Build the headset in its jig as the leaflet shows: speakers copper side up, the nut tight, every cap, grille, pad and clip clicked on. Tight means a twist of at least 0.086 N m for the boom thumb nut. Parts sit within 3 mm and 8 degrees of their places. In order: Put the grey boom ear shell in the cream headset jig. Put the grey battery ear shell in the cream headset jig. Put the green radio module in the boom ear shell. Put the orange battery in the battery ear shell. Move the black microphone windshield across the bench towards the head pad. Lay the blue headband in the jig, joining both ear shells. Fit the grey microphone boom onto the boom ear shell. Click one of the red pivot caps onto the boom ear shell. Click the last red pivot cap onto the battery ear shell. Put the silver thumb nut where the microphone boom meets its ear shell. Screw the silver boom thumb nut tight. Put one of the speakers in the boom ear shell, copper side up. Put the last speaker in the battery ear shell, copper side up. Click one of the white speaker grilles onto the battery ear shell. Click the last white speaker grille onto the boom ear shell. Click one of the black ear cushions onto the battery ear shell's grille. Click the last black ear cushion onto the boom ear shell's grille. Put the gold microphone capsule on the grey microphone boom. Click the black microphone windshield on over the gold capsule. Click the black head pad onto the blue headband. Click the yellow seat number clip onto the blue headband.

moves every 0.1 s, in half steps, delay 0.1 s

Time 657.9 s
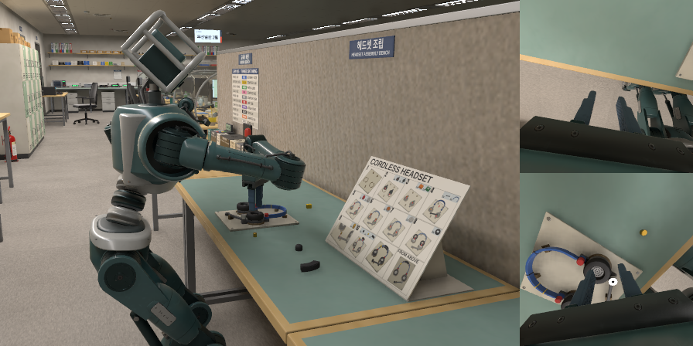C512 R496611638500600500455500411037e519566566 L426586732500600500531500405037e357559726

R498522394498534500500
R497534430498526500500
R498542467498514502500
R500538490498506502500
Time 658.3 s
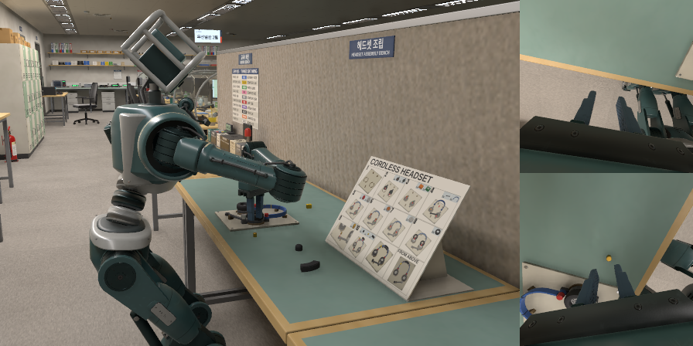C512 R495615617500600501436501424029e517569545 L426586732500600500531500405037e357558726

R500526498500502500500
R500516500
hold
R500504500
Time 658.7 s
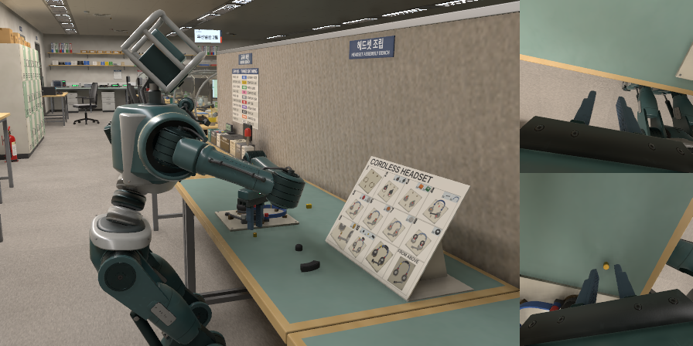C512 R495621616500600500433500425029e516571543 L426586732500600500531500405037e357558726

hold
hold
hold
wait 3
R500512500
